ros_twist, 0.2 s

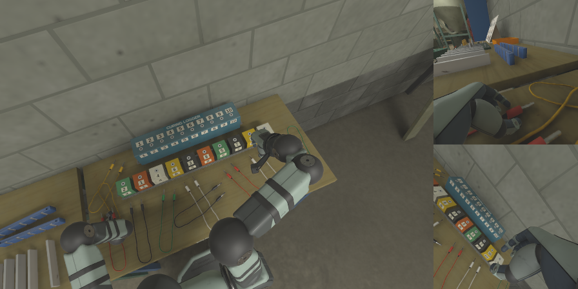R 390 -382 1234, 0 0 -100, 100 0 0, 15, tips 13 20 104, 12 59 106, 5 36 62, -8 34 55. L 513 333 811, 67 3 -74, 5 -100 0, 15, tips 14 -20 104, 13 -59 105, 5 -36 62, -9 -33 55. Base. Camera 120 -172 1915, 45 -12 -89, -38 -92 -6

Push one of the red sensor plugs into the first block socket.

right_twist: {linear: {x: -0.002, y: -0.001, z: 0.000}, angular: {x: 0.00, y: 0.00, z: 0.00}}
right_gripper: {position: 0.015}
right_thumb: {thumb_x: 0.000, thumb_y: 0.000, thumb_z: 0.000}
right_index: {index_x: 0.000, index_y: 0.000, index_z: 0.000}
right_middle: {middle_x: 0.000, middle_y: 0.000, middle_z: 0.000}
right_ring: {ring_x: 0.000, ring_y: 0.000, ring_z: 0.000}
left_twist: {linear: {x: 0.000, y: 0.000, z: 0.000}, angular: {x: 0.00, y: 0.00, z: 0.00}}
left_gripper: {position: 0.015}
left_thumb: {thumb_x: 0.000, thumb_y: 0.000, thumb_z: 0.000}
left_index: {index_x: 0.000, index_y: 0.000, index_z: 0.000}
left_middle: {middle_x: 0.000, middle_y: 0.000, middle_z: 0.000}
left_ring: {ring_x: 0.000, ring_y: 0.000, ring_z: 0.000}
cmd_vel: {linear: {x: 0.000, y: 0.000}, angular: {z: 0.00}}
